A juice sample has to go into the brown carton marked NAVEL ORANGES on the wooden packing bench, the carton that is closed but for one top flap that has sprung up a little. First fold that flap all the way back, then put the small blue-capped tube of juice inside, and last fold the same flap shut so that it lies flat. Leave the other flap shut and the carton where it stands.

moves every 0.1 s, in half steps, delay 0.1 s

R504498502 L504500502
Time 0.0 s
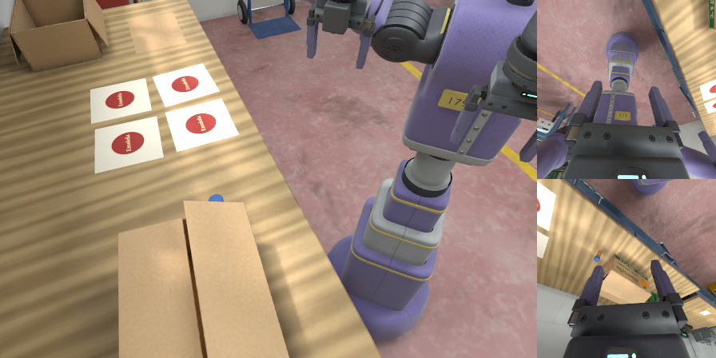C550 R522578371500600500592500460068e506558417 L564580324500600500408500540068e619544332

R504504502 L504506502e493522487
R504518502e500518496 L504520502e489554472
R503534499e498534495 L504534500e484582465
R503546499e497544496 L503546499e481592466
R504550502e496546498 L502550501e483588471
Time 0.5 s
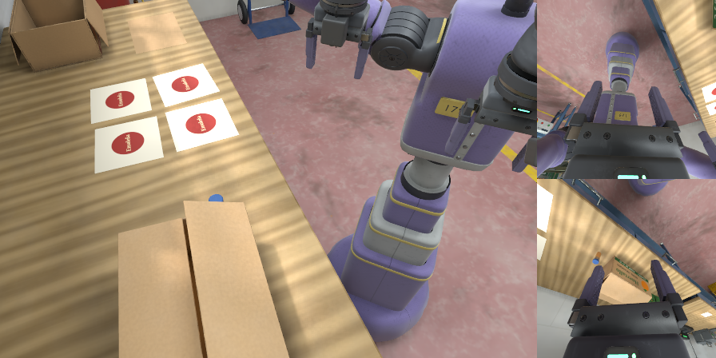C550 R522585370500600500592500460068e505565416 L564588324500600500408500540068e617559325

R503544504e496542498 L504546505e482578478
R504534505e499536497 L504536505e485566486
R505522503e503528495 L505522503e486544497
L505506503
R504498502
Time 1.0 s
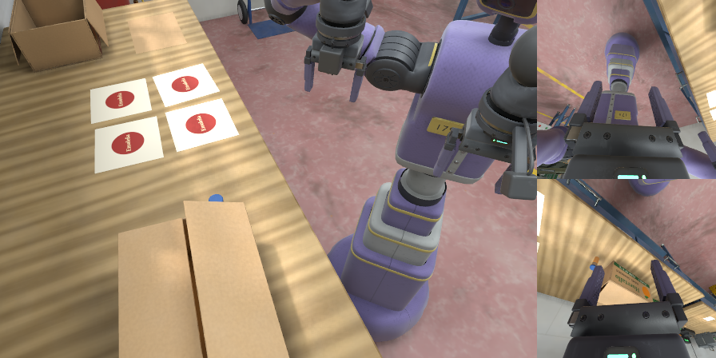C550 R522594371500600500592500460068e505573417 L564596324500600500408500540068e615573321

hold
hold
hold
hold
R503500495497504496500
R502498483492514489500e494510490
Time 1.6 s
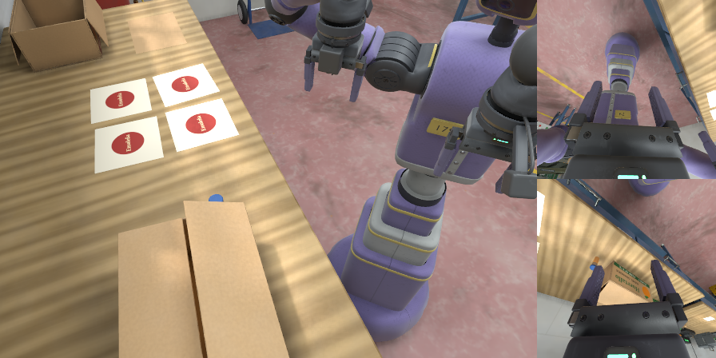C550 R522594371500600500592500460068e505573416 L564596324500600500408500540068e614573321

R498498470486524479500e488520485
R491498455481534470500e485528486
R483498449481544463500e485532486
R472496445480556456500e485538490
R458496445480564452500e486540493
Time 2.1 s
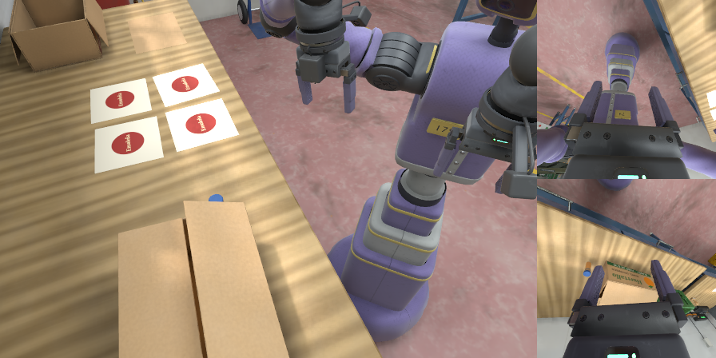C550 R519593361521597484575474439068e502579414 L564596324500600500408500540068e614574321

R445500454484568452500e487544498
R433504464488570453500e491540504
R429506473489568456500e495532511
R429506484492562462500e496528512
R440508494495550470500e499520511
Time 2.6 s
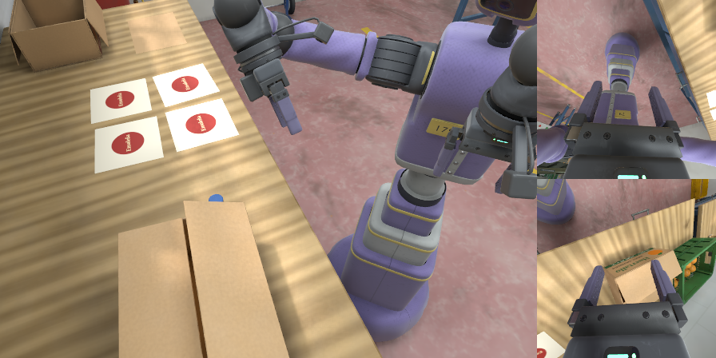C550 R503594349540577451507444418068e500590415 L564596324500600500408500540068e615574321

R456506498497536479500e498510504
R477502502499520488500e498506499
R495500502
hold
hold
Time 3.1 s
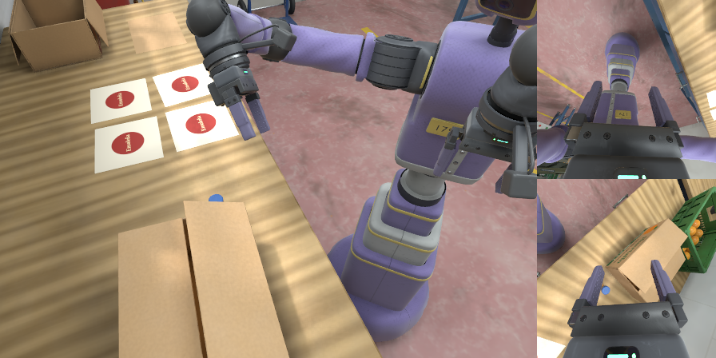C550 R492596348538569438474444421068e499593417 L564596324500600500408500540068e615574321

hold
hold
R505498503
R507498504
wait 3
R491504495498510495460
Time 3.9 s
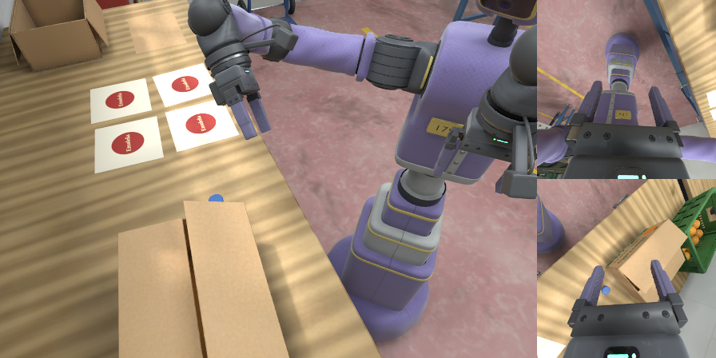C550 R492595348537569438475444421068e500594417 L564596324500600500408500540068e615574321

R476512490495520488460
R461524489492526485460
R447534489491530482460
R439540487491532482460
R435544487491532482500
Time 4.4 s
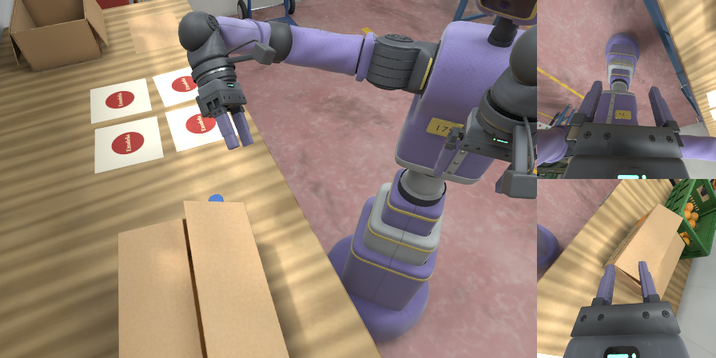C550 R483601345533562428454444431026e500596419 L564596324500600500408500540068e615574321

R435550487491532482500
R436550485491534482500
R439548483491534482500
R447546480491532482500
R465536480492526485500
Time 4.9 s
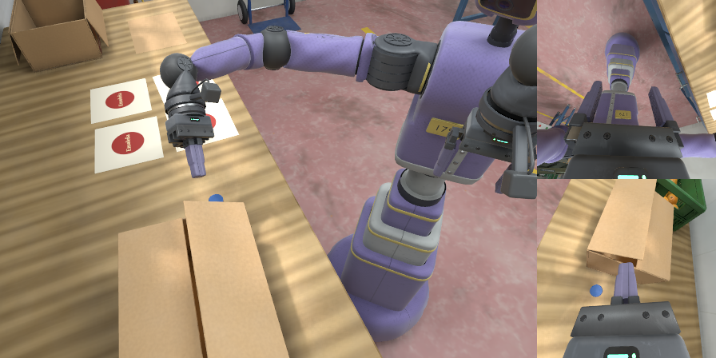C550 R463616340518549415424452456000e499599415 L564596324500600500408500540068e615574321

R481524484494518490500
R493510492497510496500
hold
hold
hold
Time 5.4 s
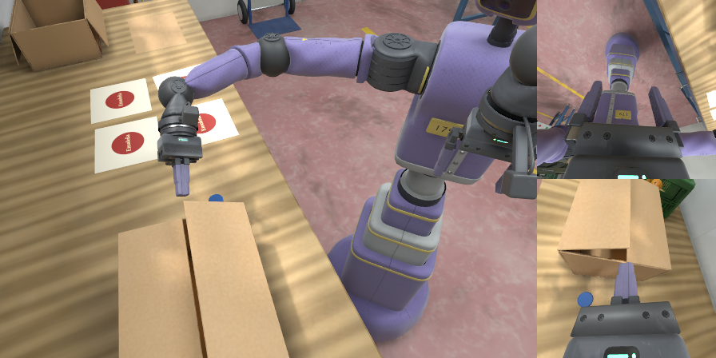C550 R458620337511545412417455467000e499600414 L564596324500600500408500540068e615573321

R504498500
R508500493500502500500
R512504481
R513508475500502500500
R512510472
R510512471
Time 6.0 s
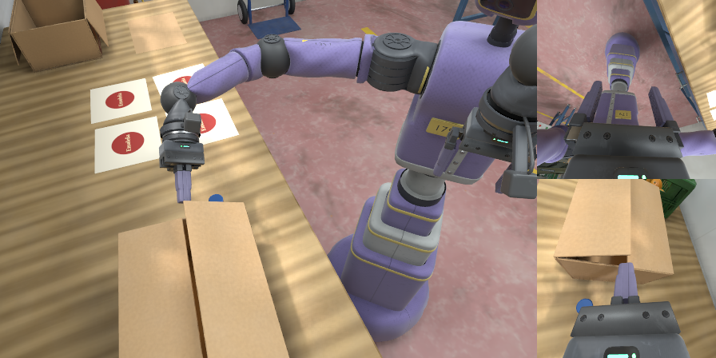C550 R459622333510546411416456468000e498600412 L564596324500600500408500540068e615574321

R508514471
R513500480497500496500
R519474494492502489500
R528454507488506483500
R536448514488506480500
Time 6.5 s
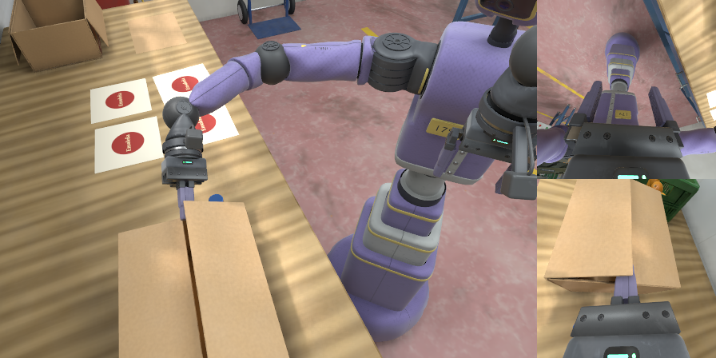C550 R462622327511543410414458470000e498601409 L564596324500600500408500540068e615573321

R550448516487504478500
R565450517485504477500
R579456522485504477500
R588466525487502478500
R592484527489502481500
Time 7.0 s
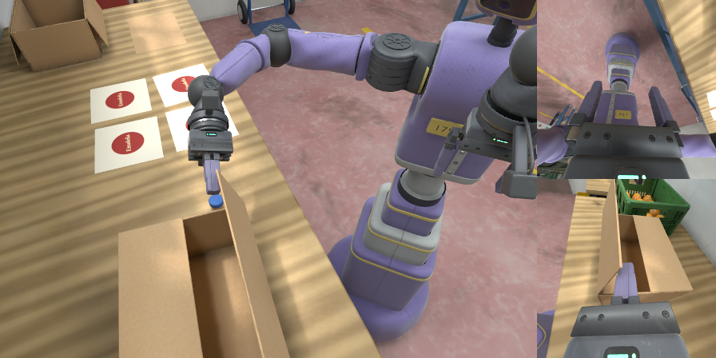C550 R476609331513528405406474479000e501599424 L564596324500600500408500540068e615574321

R594504528493500487500e522506549
R588526525496500494500e521510542
R579548522498500499500
R565566517502500505500
R549580514505502512500
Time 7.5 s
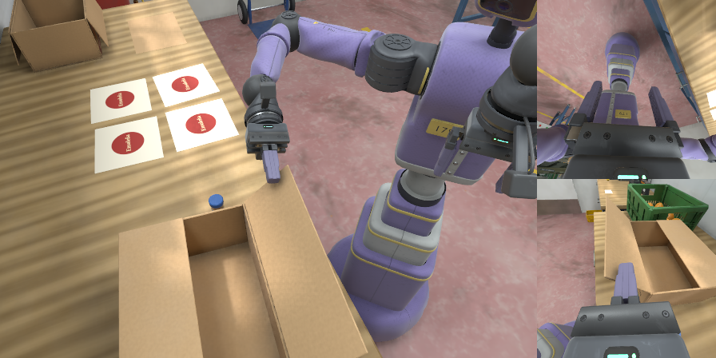C550 R499613338514521403403482482000e508600438 L564596324500600500408500540068e614574322

R528590507509500518500
R505594503512500524500
R486588497515500528500
R471576494517498529500
R465560493516498526500
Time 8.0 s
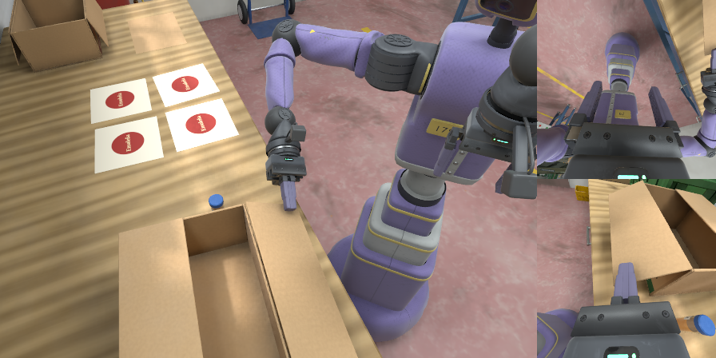C550 R504637339508531405408466481000e508605437 L564596324500600500408500540068e614574322

R466540492514498521500
R483520498511498514500
R509502509
R521494511502500501500
R514494507
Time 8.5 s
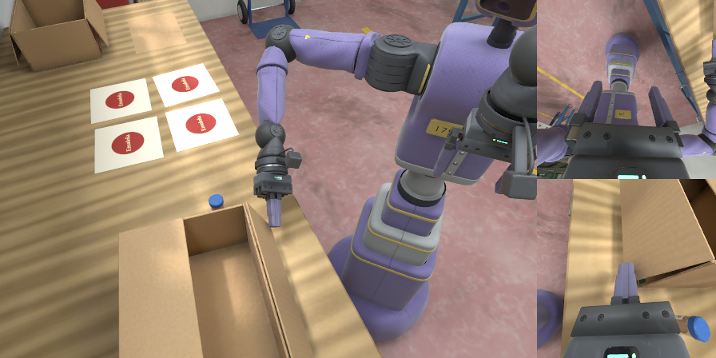C550 R498647338504541409415454475000e505604432 L564596324500600500408500540068e615574322

hold
R504496500 L502500501
hold
hold
hold
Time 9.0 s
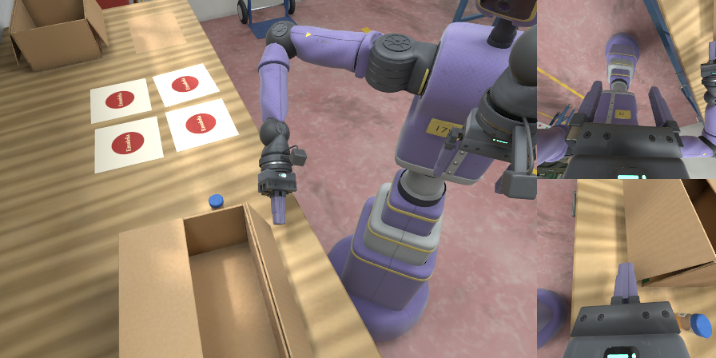C550 R500647339504542409415454475000e505603433 L564596324500600500408500540068e614574322

R499490524505504498540
R492480550510510494540
R482470567514514489540
R472462573519518485540e535452542
R463460564522520484535
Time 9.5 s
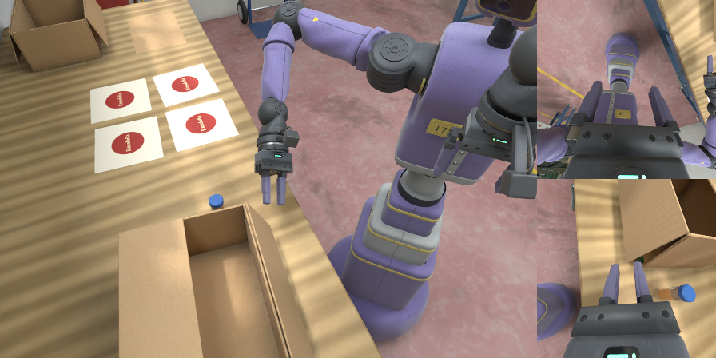C550 R496642350499550413410462479028e509595439 L564596324500600500408500540068e614574322

R455462549522522484500
R450464533522522484500
R447466520522520484500
R447472511520520483500
R449480503520522483500
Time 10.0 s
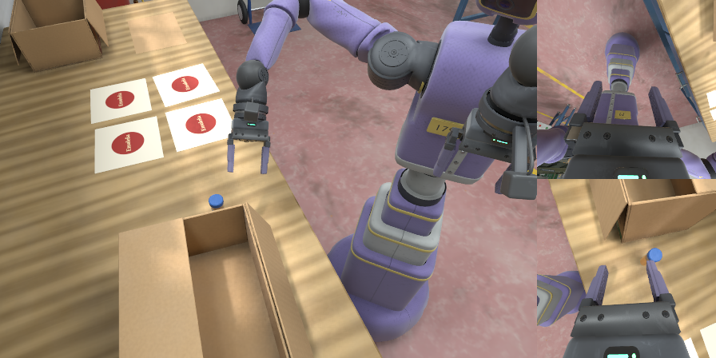C550 R482632360493568427402480491056e514583442 L564596324500600500408500540068e614574321

R453488496522522484500
R458496490523520485500
R467506490521520486500
R475514492518520487500
R485516495514516489500
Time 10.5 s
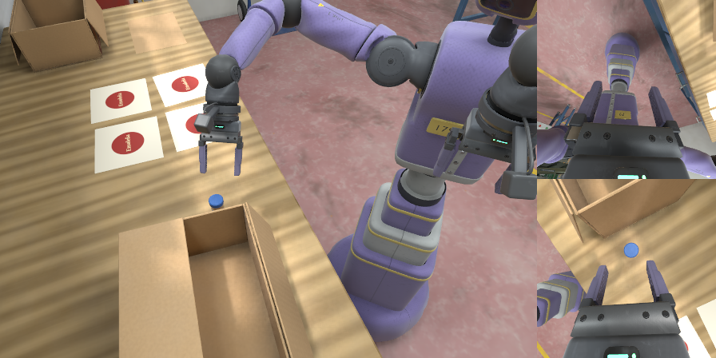C550 R470632358492582444400496509056e507583432 L564596324500600500408500540068e615574321

R495516497510510494500
R502508501506506496500
hold
hold
R501520489
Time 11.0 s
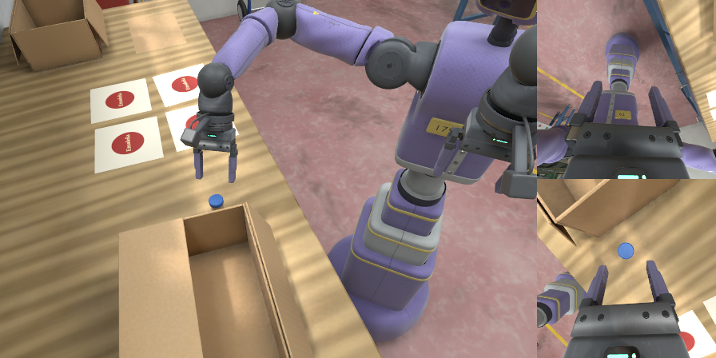C550 R468634358493587451401501516056e504587428 L564596324500600500408500540068e615573321

R500540478
R498550472
R498552472
R500544478499500502500
R504532484
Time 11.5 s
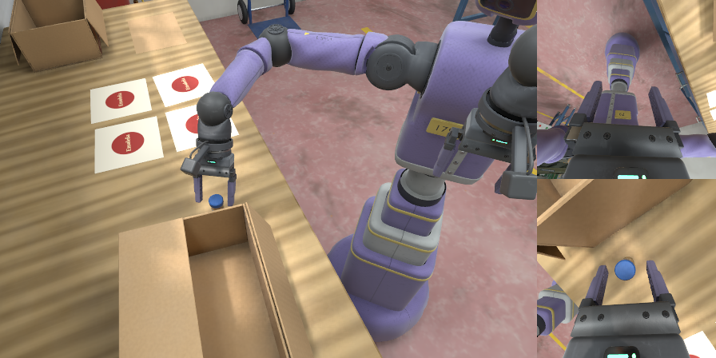C550 R467648350493587451401500515056e500603422 L564596324500600500408500540068e615574321

R504516493
hold
hold
R505496503
hold
R503498504500500500470
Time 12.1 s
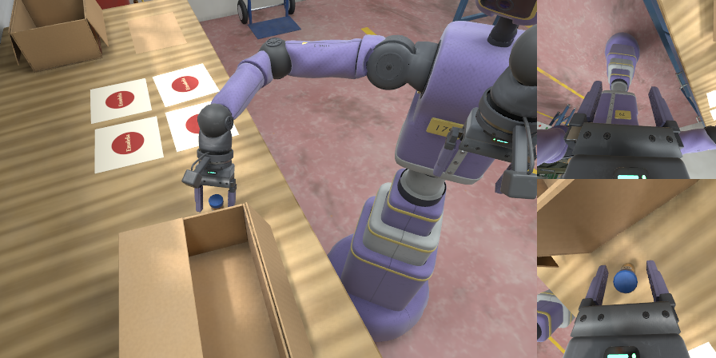C550 R467650348492587450401500515056e500606420 L564596324500600500408500540068e615573321

R503498504
hold
hold
hold
R504498505500500500494
